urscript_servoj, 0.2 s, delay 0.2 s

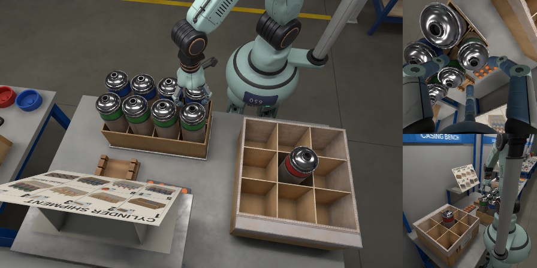R joints 45 8 121 3 48 -62, 279 -271 378, 1 -1 -100, 97 26 0, 79, tips 0 -51 147, 39 23 147, -40 23 146. Torso joints 322. Base. Camera 792 -156 1083, -47 -7 -88, -16 99 0
servoj([0.7802, 0.1412, 2.1106, 0.0608, 0.8352, -1.0819])
rq_move(113)
set_thumb([0.000, -0.051, 0.147])
set_index([0.039, 0.023, 0.147])
set_middle([-0.040, 0.023, 0.146])
set_torso([0.322])
set_base([0.000, 0.000, 0.0000])

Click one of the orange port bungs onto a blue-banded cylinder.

servoj([0.6127, 0.3622, 1.8690, 0.0502, 0.8260, -0.9070])
rq_move(167)
set_thumb([0.000, -0.035, 0.147])
set_index([0.026, 0.015, 0.147])
set_middle([-0.025, 0.014, 0.147])
set_base([0.000, 0.000, -0.0001])
